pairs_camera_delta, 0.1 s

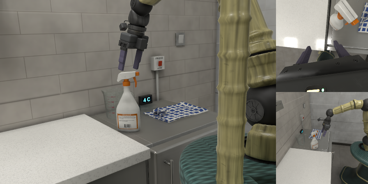R -34 -96 922, -21 93 31, 61 -12 78, 75. Camera 401, -5 -98 -21

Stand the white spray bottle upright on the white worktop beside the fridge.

position x=+4 y=-15 z=+25 rotation rx=+1.9 ry=-8.9 rz=+0.4 grip=-3
